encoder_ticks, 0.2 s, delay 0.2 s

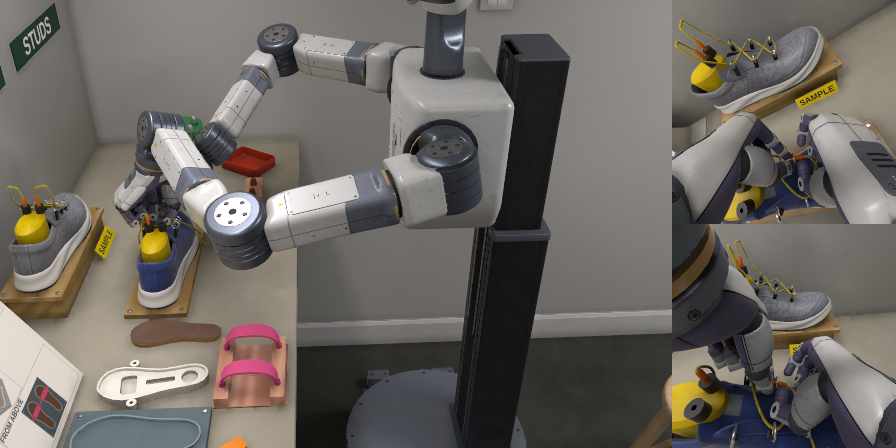R joints 91 36 -110 102 33 -41 131, 630 -33 84, 17 63 -75, 96 -29 -2, 8, tips 17 31 106, 18 64 108, 7 43 74, -10 40 65, -21 39 59. L joints 78 11 -74 75 54 -90 72, 626 -17 108, -23 -9 -97, -95 -18 24, 0, tips 14 -40 124, 16 -54 126, 7 -44 68, -10 -42 61, -22 -40 55. Torso joints 633. Base. Camera 272 1180 870, -2 -84 -54, -100 3 -1
3080,2452,799,3211,2422,1577,3541,8,17,31,106,18,64,108,7,43,74,-10,40,65,-21,39,59,2940,2168,1204,2907,2663,1021,2866,0,14,-40,124,16,-54,126,7,-44,68,-10,-42,61,-22,-40,55,633,0,0,2048

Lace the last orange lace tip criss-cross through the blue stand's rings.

3080,2452,799,3211,2422,1577,3542,10,18,28,107,18,63,108,7,43,73,-10,40,66,-21,39,59,2939,2168,1203,2907,2663,1021,2866,0,16,-45,123,17,-47,124,7,-44,67,-10,-41,59,-21,-41,55,633,0,0,2048
